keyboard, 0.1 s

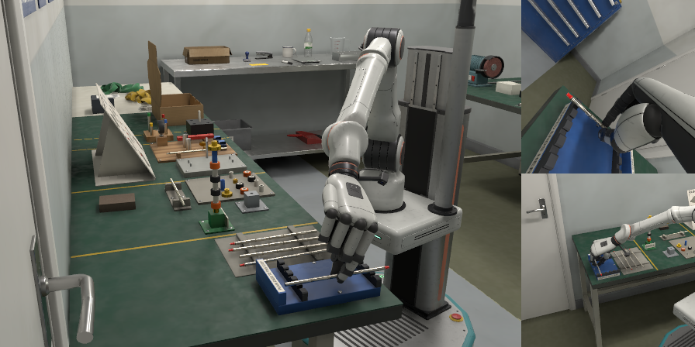R 162 541 951, -30 93 -24, 23 -17 -96, 0, tips 21 55 176, 23 79 178, 9 64 90, -15 61 80, -31 59 72. Base. Camera 600, 0 33 94, 100 0 0

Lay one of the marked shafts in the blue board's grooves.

> f1 k1 l1
